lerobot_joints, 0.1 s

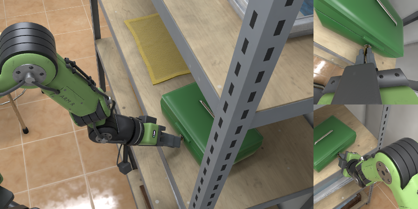R joints 51 54 3 110 2 -38 -57, 388 -433 34, 52 -62 -59, -11 -73 67, 10. Torso joints 314. Camera -107 -582 821, 58 24 -78, 44 -90 5
{"j1.pos": 51.4, "j2.pos": 54.2, "j3.pos": 3.0, "j4.pos": 109.5, "j5.pos": 2.0, "j6.pos": -37.7, "j7.pos": -56.8, "grip.pos": 10, "t1.pos": 314.2}

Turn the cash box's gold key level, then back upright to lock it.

{"j1.pos": 55.9, "j2.pos": 54.2, "j3.pos": 4.3, "j4.pos": 108.9, "j5.pos": -5.5, "j6.pos": -35.4, "j7.pos": -55.8, "grip.pos": 8, "t1.pos": 314.2}
